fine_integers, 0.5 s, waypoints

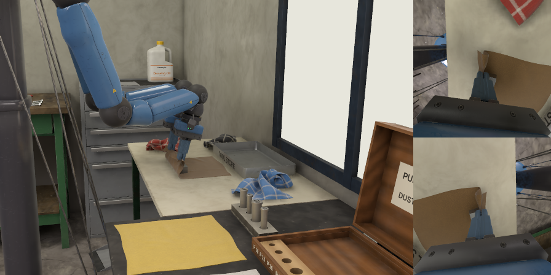R 426 -30 865, -25 0 -97, -97 2 25, 2. L 423 122 863, -22 1 -98, 98 -3 -22, 2. Base. Camera 80 -1522 1289, 27 93 -23, 96 -28 1
42635,-2998,86491,20587,-21065,-2597,207,42315,12152,86305,-21341,-20748,2292,187,0,0,0

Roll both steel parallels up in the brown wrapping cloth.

43458,-2958,86281,20297,-20779,-3000,516,42406,12179,86250,-21321,-20732,2306,355,0,0,0
